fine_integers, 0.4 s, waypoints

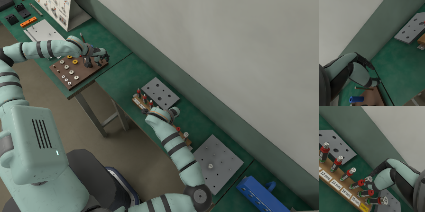R 554 -79 940, 1 1 -100, 100 0 1, 5, tips 13 26 104, 13 50 105, 6 37 53. L 520 378 952, 0 0 -100, -100 1 0, 17, tips 13 -19 104, 13 -60 106, 5 -37 62. Base. Camera 245 -327 1836, 31 33 -89, 72 -69 0
55396,-7862,93957,-22234,-22186,-161,467,1275,2605,10404,1318,4967,10495,564,3695,5341,52031,37776,95207,22107,-22291,-11,1708,1282,-1878,10437,1328,-6023,10563,530,-3670,6215,0,0,0

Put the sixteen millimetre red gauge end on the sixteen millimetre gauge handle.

55491,-7848,93814,-22235,-22176,-165,0,1370,3716,10060,1429,4030,10161,557,3695,5330,52032,37790,95200,22101,-22284,-18,1728,1293,-1857,10439,1323,-5966,10560,529,-3676,6231,-12,15,0
